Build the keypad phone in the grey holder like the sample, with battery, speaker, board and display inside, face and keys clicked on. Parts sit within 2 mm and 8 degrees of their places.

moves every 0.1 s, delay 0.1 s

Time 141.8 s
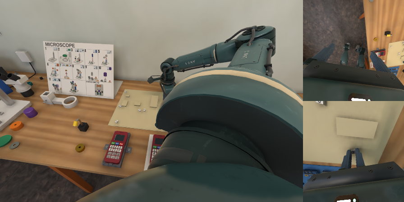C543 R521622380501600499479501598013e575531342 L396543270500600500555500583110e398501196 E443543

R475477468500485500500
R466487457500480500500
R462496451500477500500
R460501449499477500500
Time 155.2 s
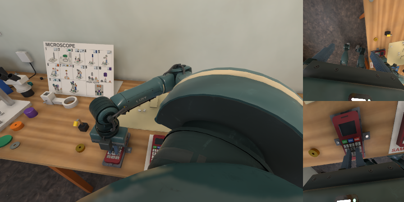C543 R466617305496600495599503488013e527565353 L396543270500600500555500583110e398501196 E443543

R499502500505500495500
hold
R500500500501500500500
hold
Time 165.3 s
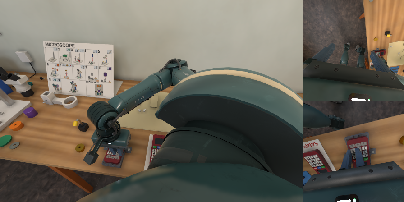C543 R470618304500600500401500511013e525560355 L396543270500600500555500583110e398501196 E443543

R500500500
hold
R500500500
R500497499
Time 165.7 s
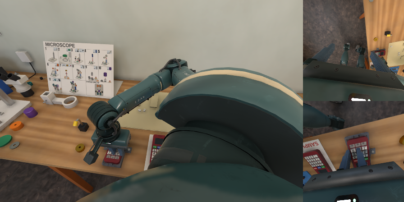C543 R470617304500600500401500511019e525560355 L396543270500600500555500583110e398501196 E443543

R500495498500501500488
R500496497
hold
hold
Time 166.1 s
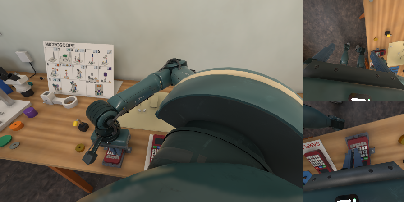C543 R470616303501600500401501512005e524560355 L396543270500600500555500583110e398501196 E443543

hold
R500504500
R500508500
R500509500
R500507500
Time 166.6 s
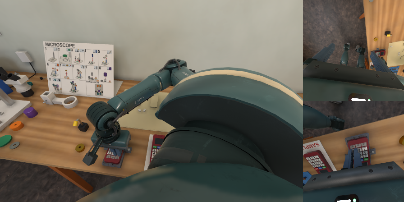C543 R470618303500600500401500512005e524560355 L396543270500600500555500583110e398501196 E443543

hold
hold
R501496505500503500500
R503488512500510500500
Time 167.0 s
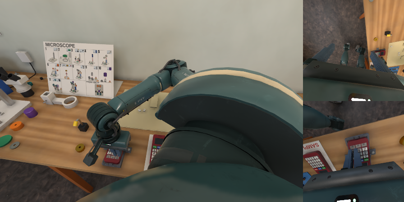C543 R470617304500600500401500513005e525560355 L396543270500600500555500583110e398501196 E443543

R507487528500526500500
R511493543500541500514e540480503
R514499553500550500500
R515500556500553500500
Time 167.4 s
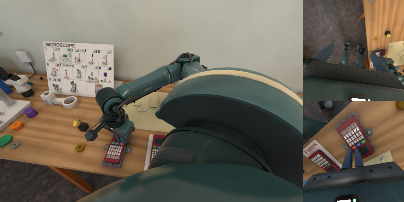C543 R474614320500600500421500562018e539553356 L396543270500600500555500583110e398501196 E443543

R515500557500554500500
R515499557500554500500
R515500557500554500500
R515500556501553500500
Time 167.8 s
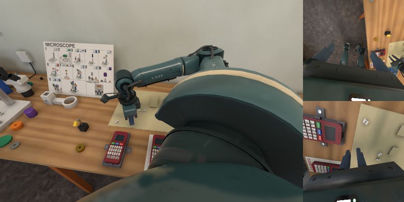C543 R480614341500600499480501598019e551548354 L396543270500600500555500583110e398501196 E443543

R514501553501551500500
R512502546500546500500
R508511531500530500500
R504517516501514500500
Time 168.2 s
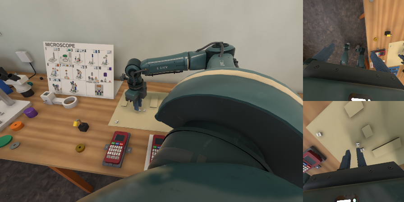C543 R485615362500600499549500587019e558545352 L396543270500600500555500583110e398501196 E443543

R501514505501504500500
hold
hold
hold
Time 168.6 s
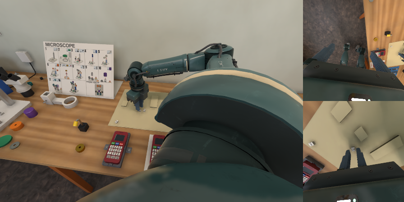C543 R486620364500600500555500584019e557546352 L396543270500600500555500583110e398501196 E443543

hold
R500505500
R499510500
R499511500
R500507500
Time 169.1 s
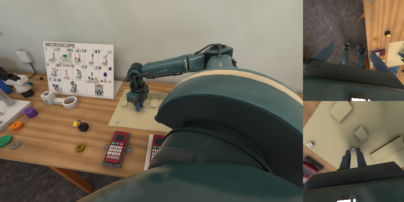C543 R486622364500600500554500584019e557547352 L396543270500600500555500583110e398501196 E443543

R501504500
R500502500500500500488
hold
hold
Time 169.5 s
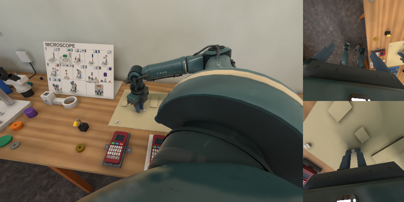C543 R486624364500600500554500584019e556547352 L396543270500600500555500583110e398501196 E443543

hold
R500497500
R500486499500500500497
R499475496
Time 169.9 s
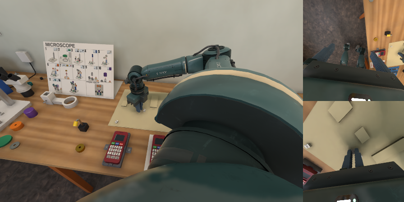C543 R486624364500600500554500584009e556547352 L396543270500600500555500583110e398501196 E443543

R493473481500496500500
R486478463500492500500
R480488449500489500500e484505505
R477496443500488500500e475510507
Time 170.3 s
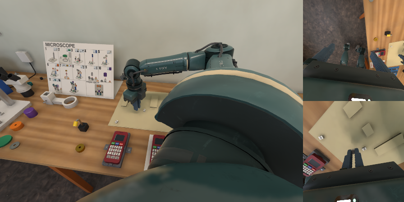C543 R481613354500600500548500588009e555546353 L396543270500600500555500583110e398501196 E443543

R476500440500488500500e467513508
R476501439500488500500
R477500440499488500500
R477500441499488500500
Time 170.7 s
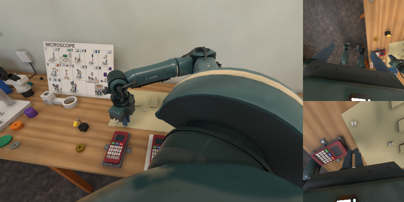C543 R473612331500600501533499594009e544551355 L396543270500600500555500583110e398501196 E443543

R478501443500488500500
R480501448500489500500
R485505461499492500500
R490510475499495500500
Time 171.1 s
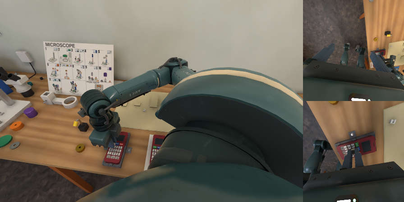C543 R464612308500600501516499599009e522560355 L396543270500600500555500583110e398501196 E443543

R496509488
R499503496500499500500
hold
hold
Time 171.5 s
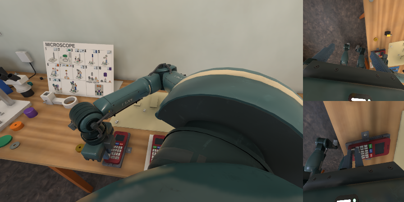C543 R461615301500600501512499599009e515564353 L396543270500600500555500583110e398501196 E443543

hold
R499503501496500503500
R499505501493500506500
R500505501495500505500
